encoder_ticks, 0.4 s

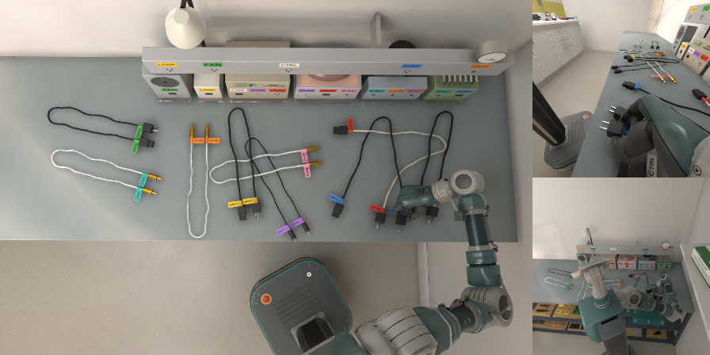R joints -33 47 38 91 102 -100 -58, 224 -412 880, -37 38 -85, 68 74 3, 10, tips 15 28 124, 15 62 125, 7 44 64, -10 41 57, -22 41 51. Torso joints 759. Base. Camera 386 -26 2125, 12 -7 -99, -49 -87 0
1670,2583,2476,3081,3212,913,1390,10,15,28,124,15,62,125,7,44,64,-10,41,57,-22,41,51,759,0,0,2048

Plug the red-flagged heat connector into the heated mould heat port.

1684,2581,2447,3040,3193,921,1349,0,18,54,115,20,37,115,7,45,62,-10,42,56,-22,42,50,758,0,0,2048
